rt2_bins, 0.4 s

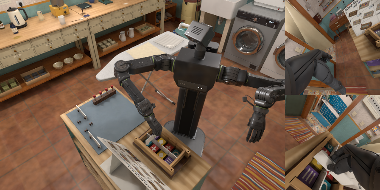R 479 -121 947, 5 0 -100, 37 93 1, 0, tips 13 32 104, 19 46 105, 5 45 106, -9 36 48, -18 35 44. L 418 343 1117, 0 0 -100, -100 0 0, 81, tips 13 10 103, 18 -89 104, 3 -90 105, -11 -90 102, -24 -88 86. Base. Camera 1139 77 1936, -66 -29 -70, -38 93 -2

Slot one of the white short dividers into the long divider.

0 128 128 128 130 126 131 255 128 128 128 128 128 128 128 128 128 128 128 128 128 128 128 128 128 128 128 128 128 0 128 128 128 128 128 128 128 128 128 128 128 128 128 128 128 128 128 128
